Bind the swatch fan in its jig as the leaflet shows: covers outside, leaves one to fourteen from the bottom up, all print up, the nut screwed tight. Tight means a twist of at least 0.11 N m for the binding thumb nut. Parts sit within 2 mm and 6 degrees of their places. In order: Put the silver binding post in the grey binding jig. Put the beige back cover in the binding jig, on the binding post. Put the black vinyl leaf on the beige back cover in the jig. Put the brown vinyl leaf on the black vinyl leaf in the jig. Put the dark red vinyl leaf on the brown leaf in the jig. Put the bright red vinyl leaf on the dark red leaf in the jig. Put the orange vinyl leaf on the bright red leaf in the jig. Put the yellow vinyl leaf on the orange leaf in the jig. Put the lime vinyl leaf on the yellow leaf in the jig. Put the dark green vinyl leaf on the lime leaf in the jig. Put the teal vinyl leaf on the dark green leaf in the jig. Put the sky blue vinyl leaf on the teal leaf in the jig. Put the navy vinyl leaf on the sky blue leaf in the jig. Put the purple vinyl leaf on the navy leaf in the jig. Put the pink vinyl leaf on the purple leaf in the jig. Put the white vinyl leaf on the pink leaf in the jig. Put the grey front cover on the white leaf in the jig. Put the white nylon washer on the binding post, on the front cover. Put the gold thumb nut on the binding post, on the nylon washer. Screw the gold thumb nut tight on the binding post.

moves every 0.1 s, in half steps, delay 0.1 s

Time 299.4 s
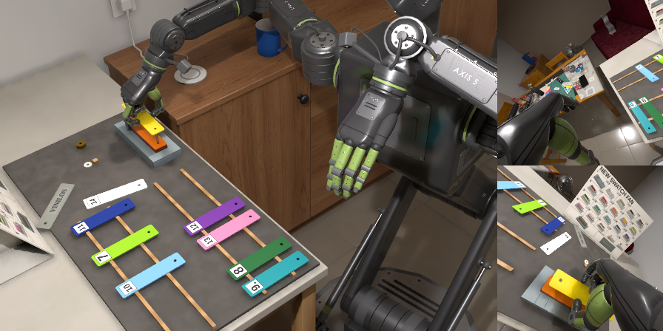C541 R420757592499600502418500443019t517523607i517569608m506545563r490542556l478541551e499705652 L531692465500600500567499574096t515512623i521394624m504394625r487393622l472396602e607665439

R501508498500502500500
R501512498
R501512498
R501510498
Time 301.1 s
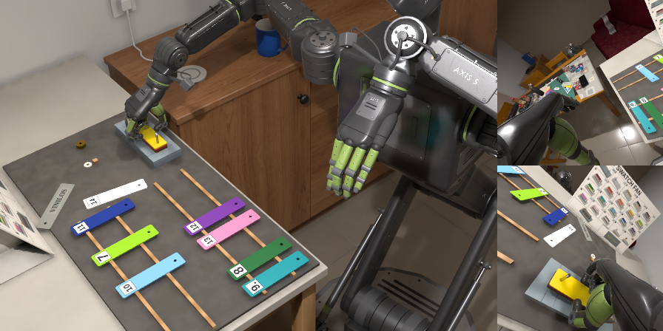C541 R420768592499600502417500444019t517523607i517569608m506545563r490542556l478541551e498705651 L531692465500600500567499574096t515512623i521394624m504394625r487393622l472396602e607665439

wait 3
Rt500503499i500496499
Rt501500500i500499500
Rt500498500i500502500
Rt500495501i500505500
Rt498491501i499511499m500499503r500499502l500499502
Rt498494500i499508499m500500506r500497503l500499504
Rt499498499m500498507r500498506l500499503
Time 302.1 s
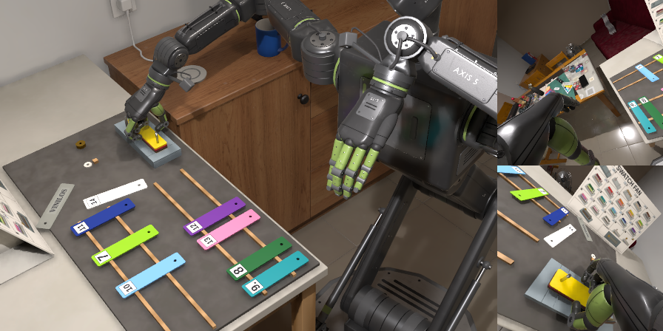C541 R420768592499600502417500444029t516516608i517576608m506544565r490542557l478541552e498706651 L531692465500600500567499574096t515512623i521394624m504394625r487393622l472396602e607665439

Rm500500506r500499504l501499505
Rm500500505r500500503
R502498500r500500502l501499504
Rm500500502r500500502l500500502
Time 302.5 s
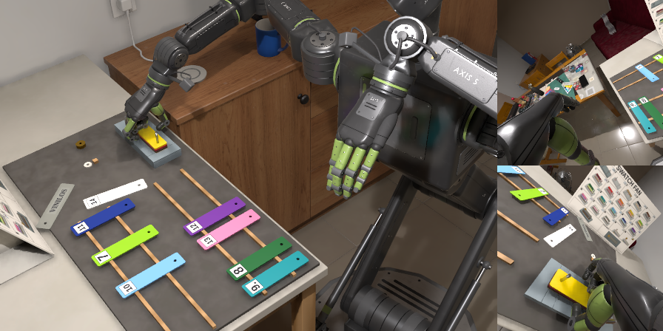C541 R420768592499600502417500444030t516516607i516578608m506544572r490540562l479539557e498705651 L531692465500600500567499574096t515512623i521394624m504394625r487393622l472396602e607665439

Rm500500501r500500502l500500502
R502498500r500500502l500500501
Rr500500502
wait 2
R501490498
